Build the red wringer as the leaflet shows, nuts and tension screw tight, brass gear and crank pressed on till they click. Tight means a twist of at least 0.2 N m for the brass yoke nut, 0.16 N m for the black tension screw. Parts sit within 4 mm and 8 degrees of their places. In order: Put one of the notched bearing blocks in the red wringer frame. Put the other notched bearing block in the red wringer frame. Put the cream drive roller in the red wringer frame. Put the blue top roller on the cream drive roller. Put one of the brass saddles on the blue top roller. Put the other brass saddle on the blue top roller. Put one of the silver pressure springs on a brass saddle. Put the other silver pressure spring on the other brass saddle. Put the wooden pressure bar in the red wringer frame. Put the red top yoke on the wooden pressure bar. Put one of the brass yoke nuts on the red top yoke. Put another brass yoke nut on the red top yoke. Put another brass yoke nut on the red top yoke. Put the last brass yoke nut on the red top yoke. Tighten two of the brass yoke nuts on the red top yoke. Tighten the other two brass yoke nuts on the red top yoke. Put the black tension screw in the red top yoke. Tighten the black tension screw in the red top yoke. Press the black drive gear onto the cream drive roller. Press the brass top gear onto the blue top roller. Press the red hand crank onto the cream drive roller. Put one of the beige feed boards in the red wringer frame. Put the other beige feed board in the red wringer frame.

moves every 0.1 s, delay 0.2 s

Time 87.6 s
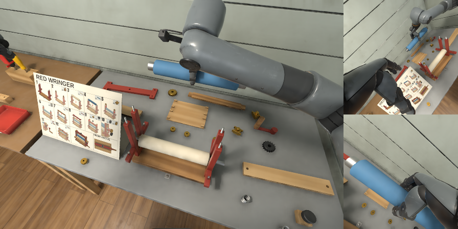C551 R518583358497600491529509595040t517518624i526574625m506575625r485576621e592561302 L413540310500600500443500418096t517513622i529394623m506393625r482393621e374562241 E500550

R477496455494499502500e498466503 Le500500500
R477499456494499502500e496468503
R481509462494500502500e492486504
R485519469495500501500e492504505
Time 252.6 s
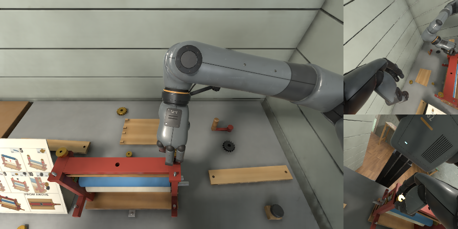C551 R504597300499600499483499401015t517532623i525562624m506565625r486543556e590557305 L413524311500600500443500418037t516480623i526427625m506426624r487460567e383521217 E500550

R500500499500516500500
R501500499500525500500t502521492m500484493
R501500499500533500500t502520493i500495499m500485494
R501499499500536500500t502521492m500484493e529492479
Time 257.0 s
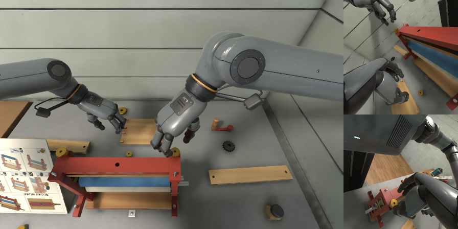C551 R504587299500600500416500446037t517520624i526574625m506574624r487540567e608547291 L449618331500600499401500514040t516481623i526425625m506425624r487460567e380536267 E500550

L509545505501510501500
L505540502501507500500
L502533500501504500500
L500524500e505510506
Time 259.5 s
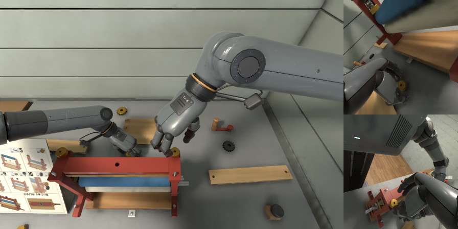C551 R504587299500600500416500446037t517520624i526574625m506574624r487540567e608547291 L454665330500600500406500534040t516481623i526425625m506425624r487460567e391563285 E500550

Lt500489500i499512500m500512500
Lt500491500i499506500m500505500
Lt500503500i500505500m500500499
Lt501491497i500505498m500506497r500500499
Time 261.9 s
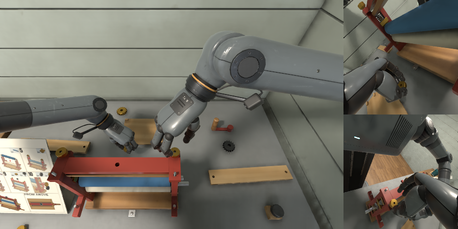C551 R504587299500600500416500446037t517520624i526574625m506574624r487540567e608547291 L454651330500600500406500534016t517470623i525439625m506437624r487458557e387555283 E500550

L501464499
L501458500e495478491
L500454500t501478492i499511496m500512495r500499500e496477492
L500453499t502475491i499512495m500514494e495479489
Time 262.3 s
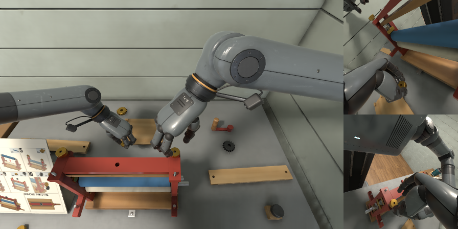C551 R504587299500600500416500446037t517520624i526574625m506574624r487540567e608547291 L454636330500600501406500534016t517470623i525439625m506437625r487458557e384546279 E500550

L500452499t502472489i499514495m500515493e497481491
R500500499 L500453500t503471488i499514495m500516493
L501454500
L501457500t504471488
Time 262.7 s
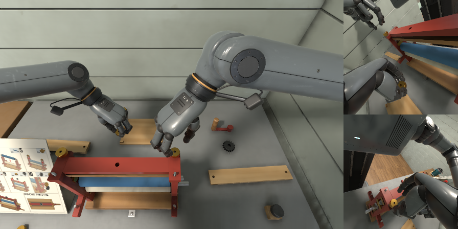C551 R504587299500600500416500446037t517520624i526574625m506574624r487540567e608547291 L454618330500600501406499534016t516470623i525440624m506437624r486457556e383539275 E500550

L500464500
L500471500
L500478500t504475490i499513495m500515493
L500484500t503481494i499509497m500512495
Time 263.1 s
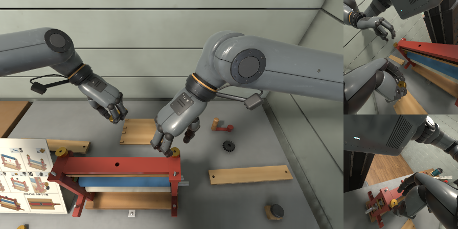C551 R504586299500600500416500446037t517520624i526574625m506574624r487540567e608547291 L454597330500600501406499534015t516470623i525439624m506437625r486457557e382532271 E500550

L500492500
Lt502481494
hold
hold
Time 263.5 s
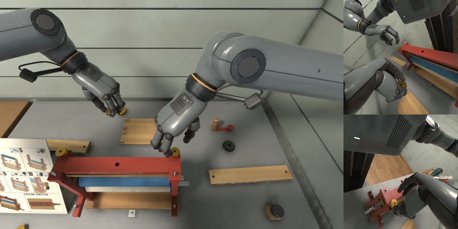C551 R504586299500600500416500446037t517520624i526574625m506574624r487540567e608547291 L454592330500600500406499534016t517470623i525439624m506437625r486457557e382531270 E500550

B496500500
B484500500
B468500500
B456500500
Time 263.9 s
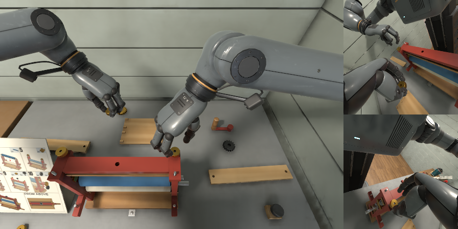C551 R504587298500600499416500447037t517520624i526574625m506574624r487540567e608547289 L454592329500600500406500534016t516470623i525439624m506437625r486457557e382531268 E500550

B450500500
B451500500
B459500500
B473500500
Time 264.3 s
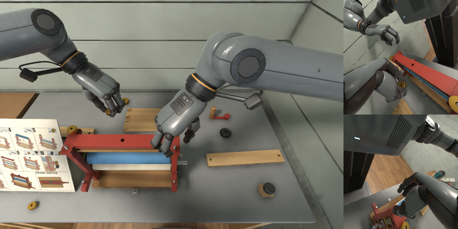C550 R504586299500600500416500446037t517520624i526574625m506574624r487540567e608547293 L454591330500600501406499534016t516470623i525439624m506437625r486457557e382531272 E500550

hold
hold
hold
hold
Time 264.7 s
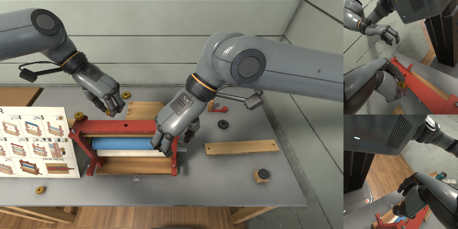C550 R504586299500600500416500446037t517520624i526574625m506574624r487540567e608547292 L454592330500600501406499534016t516470623i525439624m506437625r486457557e382531271 E500551

hold
hold
hold
hold
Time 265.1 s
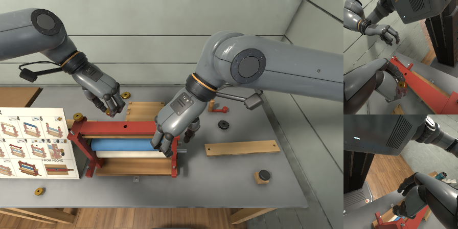C550 R504586299500600500416500446037t517520624i526574625m506574624r487540567e608547292 L454592330500600500406500534016t516470623i525439624m506437625r486457557e382531271 E500550

hold
hold
L507499497
L514499495
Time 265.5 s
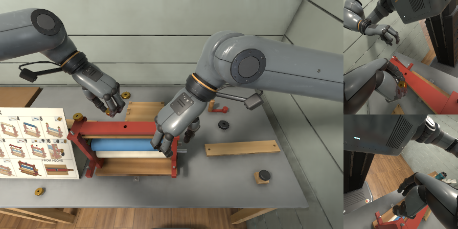C551 R504586298500600500416500446037t517520624i526574625m506574624r487540567e608547291 L454592330500600500406500534016t516470623i525439624m506437625r486457557e382531270 E500550

L522500493
L529500492
L536499489
L541499487500500499500
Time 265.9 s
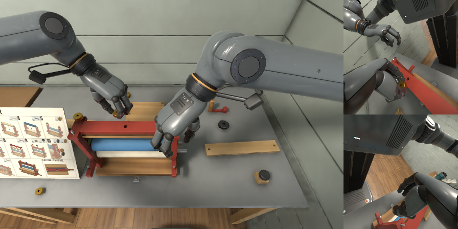C551 R504586299500600500416500446037t517520624i526574625m506574624r487540567e608547291 L463592327499600500406499534016t516470623i525439624m506437625r486457557e383532274 E500550

L545499486e513498520
L547499486t503476492i499511496m500514494
L545499487t503473490i499512495m500515493
L542500487t504471488i499514495m500516492
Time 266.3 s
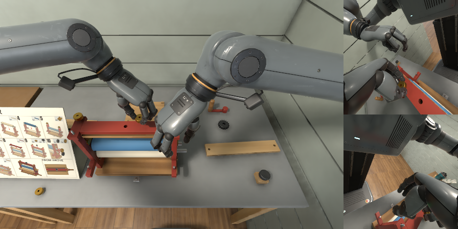C551 R504586299500600500416500446037t517520624i526574625m506574624r487540567e608547292 L482592321500600500406500534016t517470623i525439624m506437625r486457557e389532283 E500550

L536500488
L529500491
L522500493
L515499495t502478492i499511496m500513494e509497508
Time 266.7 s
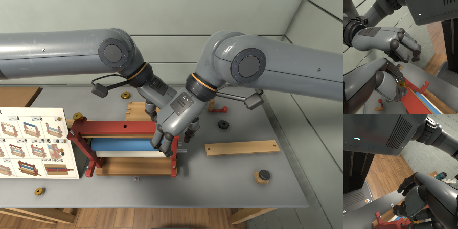C551 R504586299500600500416500446037t517520624i526574625m506574624r487540567e608547291 L497592317500600500406500534015t517470623i525439624m506437624r486457557e395532290 E500550

L507499498t501481494i499510497m500512495e504496503
hold
Li499509497
hold
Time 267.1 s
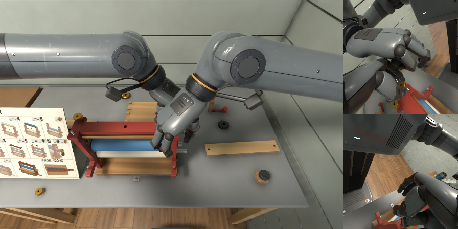C551 R504586299500600500416500446037t517520624i526574625m506574624r487540567e608547291 L503592315500600500406500534016t517470623i525439625m506437624r486457557e399532294 E500550

L500501500
L499504500
L498507501
L499507501
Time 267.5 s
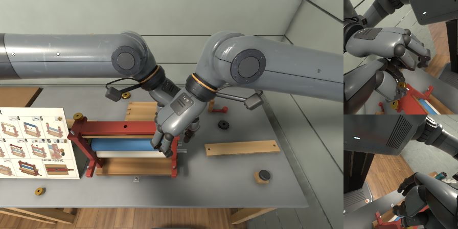C551 R504586299500600500416500446037t517520624i526574625m506574624r487540567e608547291 L502593315500600500406500534016t516471623i525439624m506437624r486457557e399532294 E500550

L499506500
L500505500
L500504500t502479493
L500505500t502477492i499509497m500512495
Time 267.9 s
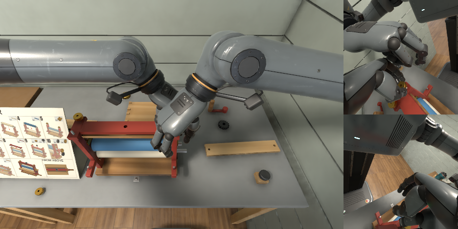C551 R504586299500600500416500446037t517520624i526574625m506574624r487540567e608547291 L502595316500600500406500534016t516471623i525440624m506437624r486457557e399534294 E500550

L500506500t503474490i499511496m500514494
L500506500t503471488i499512495m500515493
Lt504470488i499513495m500516493
Lt503477492i499510496m500513494
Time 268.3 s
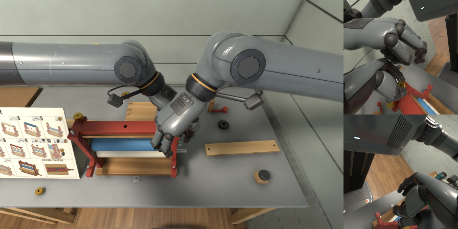C551 R504586299500600500416500446037t517520624i526574625m506574624r487540567e608547292 L502597316500600500406500534016t516470623i525439624m506437624r486457557e399534294 E500550

Lt502480494i499509497m500512495
Lt502480493
hold
L500501500
